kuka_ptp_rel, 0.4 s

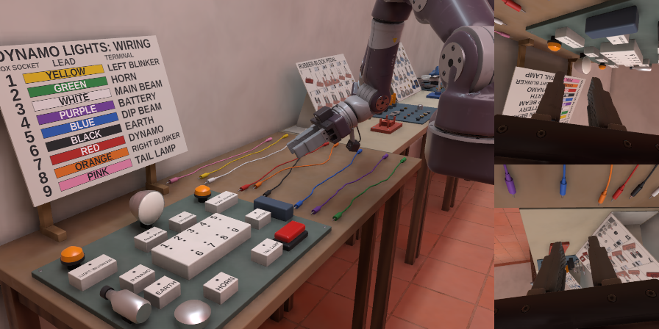R joints 8 35 23 112 64 -39 -6, 455 -371 147, 32 -61 -72, 92 39 8, 32. L joints -45 52 13 103 104 -62 -16, 440 76 148, 53 68 -50, -77 64 6, 32. Torso joints 804. Base. Camera -45 954 468, 55 -77 -34, -81 -58 0

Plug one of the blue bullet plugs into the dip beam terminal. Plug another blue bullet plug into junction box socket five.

R: PTP_REL {A1 -2.16, A2 11.76, A3 -2.45, A4 -9.76, A5 14.11, A6 -8.92, A7 -3.81}
L: PTP_REL {A1 2.54, A2 12.52, A3 -5.89, A4 -17.82, A5 22.19, A6 -10.08, A7 -3.40}
